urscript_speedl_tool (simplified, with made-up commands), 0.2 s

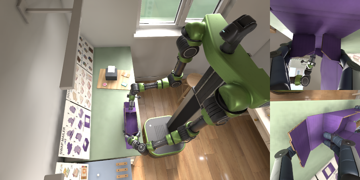R 39 1354 642, -12 80 -59, 13 -57 -81, 46, tips 0 -32 145, 12 31 147, -12 31 147. L 60 1349 404, -5 59 81, -100 2 -7, 119, tips 0 73 145, 12 -63 147, -12 -64 149. Base. Camera 1387, 5 85 52, 100 -6 0

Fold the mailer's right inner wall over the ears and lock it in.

right: speedl(in_tool([-0.005, 0.032, -0.017, -0.64, 0.05, 0.08]), a=5)
right: rq_move(160)
right: set_thumb([0.000, 0.000, 0.000])
right: set_index([0.000, 0.000, 0.000])
right: set_middle([0.000, 0.000, 0.000])
left: speedl(in_tool([0.000, 0.000, 0.000, 0.00, 0.00, 0.00]), a=5)
left: rq_move(45)
left: set_thumb([0.000, 0.000, 0.000])
left: set_index([0.000, 0.000, 0.000])
left: set_middle([0.000, 0.000, 0.000])
set_base([0.000, 0.000, 0.00])
